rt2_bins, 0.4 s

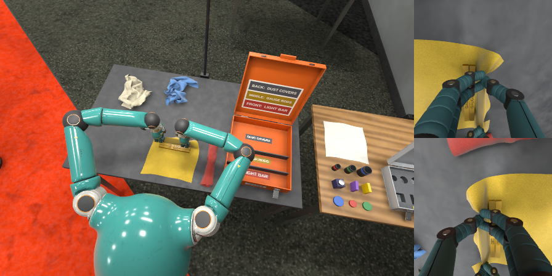R 504 -66 65, 16 -1 -99, -99 2 -16, 0, tips 0 -7 144, 12 2 146, -12 -1 144. L 510 78 64, 17 0 -99, 99 -1 17, 0, tips 0 4 146, 12 -4 146, -12 -5 147. Base. Camera -1 -213 1124, 46 3 -89, 16 -99 5

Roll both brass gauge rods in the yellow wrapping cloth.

0 141 127 129 128 128 128 255 128 128 128 128 128 128 128 128 128 141 127 128 128 128 128 255 128 128 128 128 128 128 128 128 128 113 129 128
